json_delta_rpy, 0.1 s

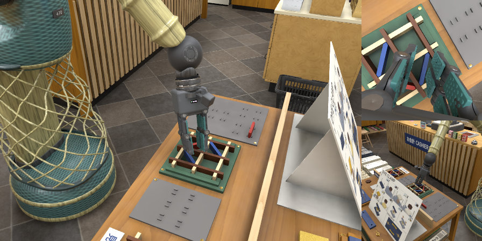R 885 -357 67, 25 -28 -93, -75 -66 0, 27. Camera 1062 -937 575, -28 76 -58, 93 36 2

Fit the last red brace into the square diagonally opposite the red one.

{"arm": {"position": {"x": 9.6, "y": 15.3, "z": 0.6}, "rotation": {"roll": 0.0, "pitch": 0.0, "yaw": -3.4}, "grip": 0.28}}
